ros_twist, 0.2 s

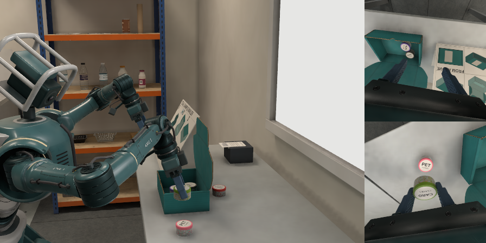R 491 -220 942, 34 -4 -94, 10 99 0, 50. L 418 194 1021, 41 -6 -91, 14 99 0, 85. Base. Camera 315 -1360 1414, 15 96 -22, 99 -16 -1

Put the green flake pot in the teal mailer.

right_twist: {linear: {x: 0.044, y: 0.231, z: 0.006}, angular: {x: 0.00, y: -0.01, z: 0.07}}
right_gripper: {position: 0.040}
left_twist: {linear: {x: 0.000, y: 0.000, z: 0.000}, angular: {x: 0.00, y: 0.00, z: 0.00}}
left_gripper: {position: 0.085}
cmd_vel: {linear: {x: 0.000, y: 0.000}, angular: {z: 0.00}}
